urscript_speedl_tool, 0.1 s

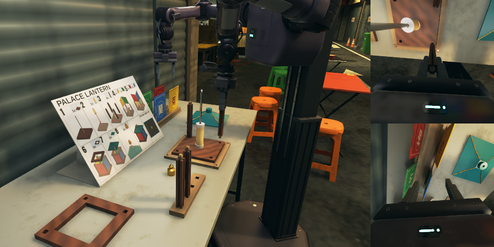R -94 266 1282, 0 100 0, 100 0 6, 62. L 153 314 967, -1 100 0, 36 0 93, 17. Base. Camera 1295, 1 37 93, 100 -2 0

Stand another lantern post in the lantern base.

speedl(in_tool([0.000, 0.000, 0.000, 0.00, 0.00, 0.00]), a=5) # right
rq_move(111) # right
speedl(in_tool([0.000, 0.006, 0.039, 0.00, 0.00, 0.00]), a=5) # left
rq_move(254) # left
set_base([0.000, 0.000, 0.00])
